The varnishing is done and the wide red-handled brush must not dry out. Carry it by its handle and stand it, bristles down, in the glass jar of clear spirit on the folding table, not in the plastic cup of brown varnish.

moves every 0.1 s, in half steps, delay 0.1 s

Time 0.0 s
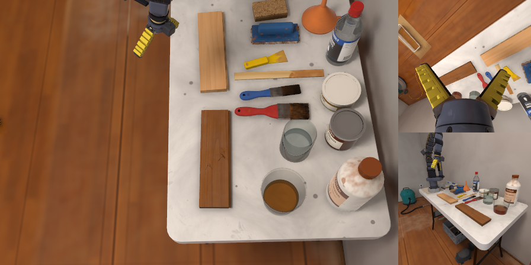C567 R453717403477597499564516575088e474654449

hold
R508504498
R520508496498502500500
R536514491490510496500
R550518485480520494500
R554522483472530490500
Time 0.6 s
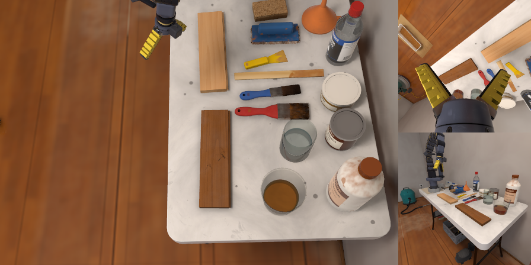C567 R458719401479598495568518571088e477654449

R550524485468536487500
R542522487468540483500
R540522489470540479493
R536522489474540474500
R536522489478540472492
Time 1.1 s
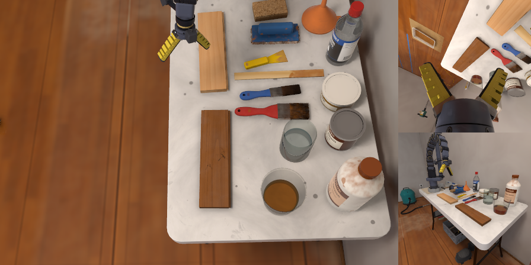C567 R471726398488596474591521536082e484653453

R536522489481540470500
R536524489483540468493
R536524487487540466500
R536526489493540464493
R534528489497540464500
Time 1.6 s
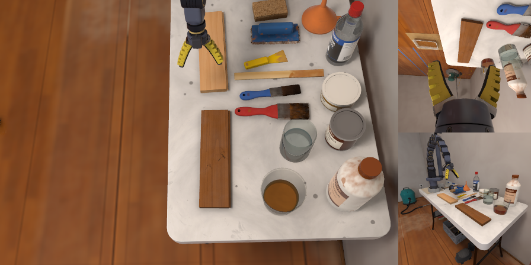C567 R480732395503592462600496498067e484656453

R536530491499538462492
R536530489503538462500
R534530487507538464493
R532530489511538464500
R534530491513536464492
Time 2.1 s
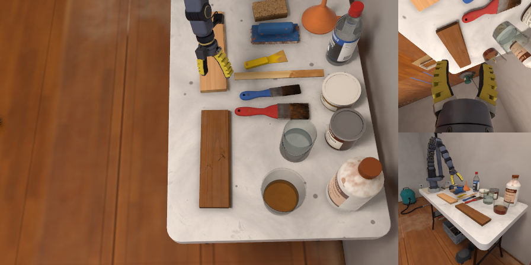C567 R490740392519590461585465461054e482662449

R532532491517536466500
R530534491521536468493
R530532491525536468500
R530532491527534470494
R528534492530534473500
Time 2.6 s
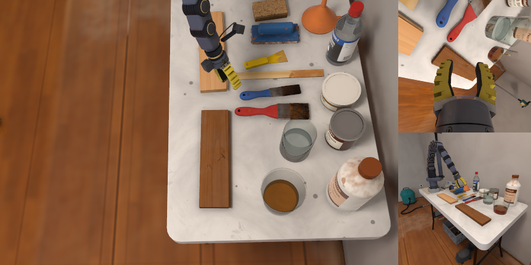C567 R498749389535588468553454429040e481670443

R526532492532534473500
R524534492534534477500
R524536494538534479500
R526538492540534483500
R528546494542534485500
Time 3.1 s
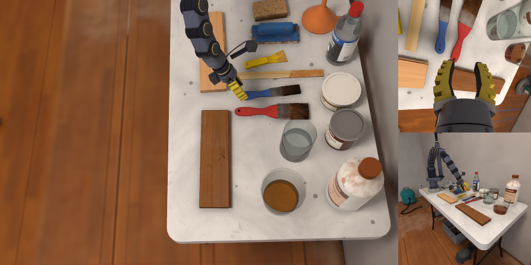C567 R505758387546587484518473405038e480682435

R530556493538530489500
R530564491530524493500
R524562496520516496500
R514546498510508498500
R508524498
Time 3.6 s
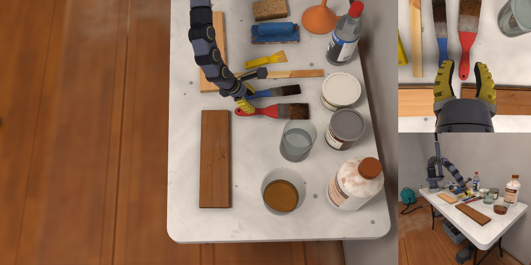C567 R512773386550587497495500400038e482701428

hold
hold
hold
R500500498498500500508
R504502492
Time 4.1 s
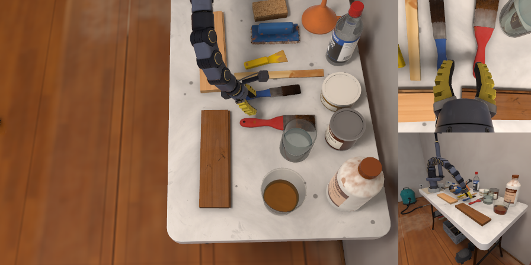C567 R513775386550587498495500400038e483704427

R512506484496500502500
R521514470492500506500
R527518460488502506500
R527526468492502504500
R524530478
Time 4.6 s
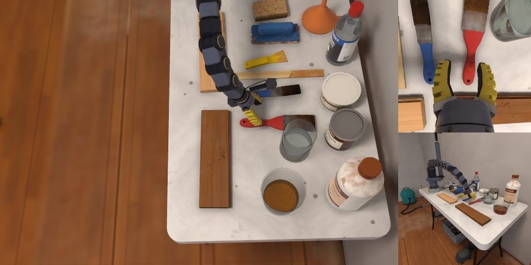C567 R518779379547588492494494400048e487710426

R518532488
R512530496498500500500
R508524498
R506516498
R504508498
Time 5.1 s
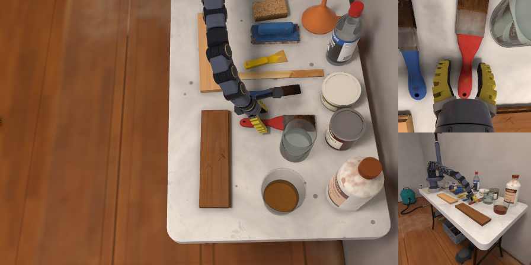C567 R521786376546588491494493400048e490723425

hold
hold
R500500502500500500460
R500500500500500500460
R500500500500500500460
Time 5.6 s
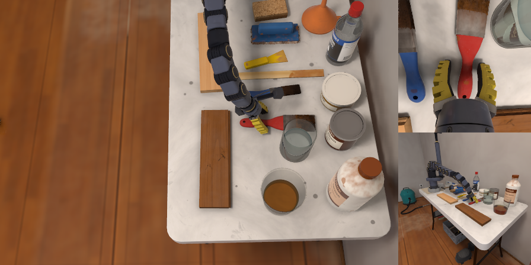C567 R522787377547588491494493400042e490724425

R500500500500500500469
hold
hold
R500502500
R500490502
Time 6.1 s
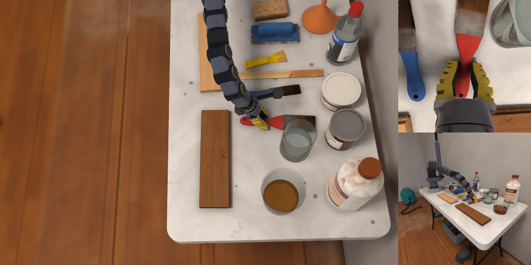C567 R521786376547588491494493400018e490724425

R498472502
R496444500494496500500
R494430504490494498500
R496436504490492498500
R498456500492494500500
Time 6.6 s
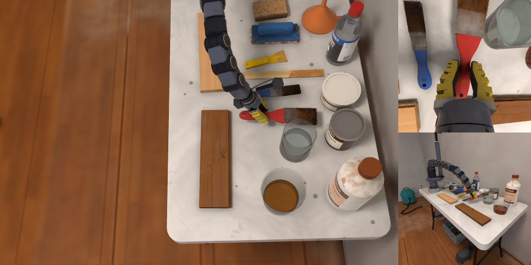C567 R521774377547587488497488401017e489711426

R500480500
R500492500
hold
hold
R500486500496496498500
R500470500492494498500
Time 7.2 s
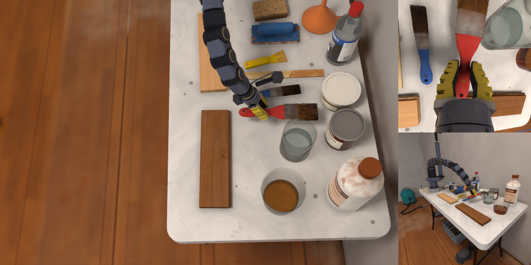C567 R521770377547587487499486401017e489704426

R500448498486490498500
R502432498478486500500
R506418494472482502500
R510416492470482503500
R512418488466482505500
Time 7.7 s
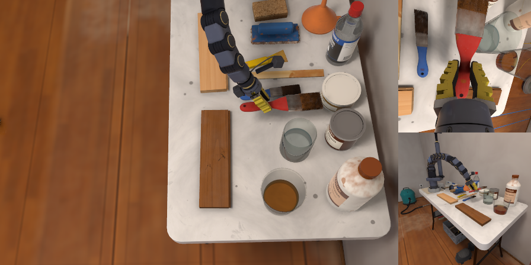C567 R521756376549584478510470405017e488691430

R514426488466482507500
R516430484468482509500
R520436484468484511500
R520438484466484515500
R520444482466486517500
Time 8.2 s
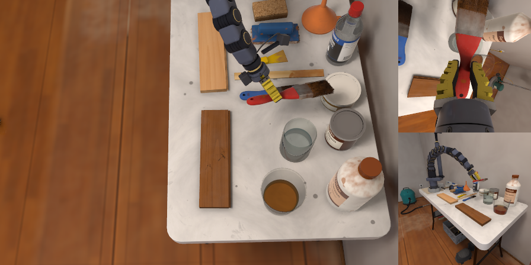C567 R525736373549579462528444422017e492677436

R522452482470486517500
R520454480470488519500
R520458480470488521500
R524462482470488523500
R522466482472490524500
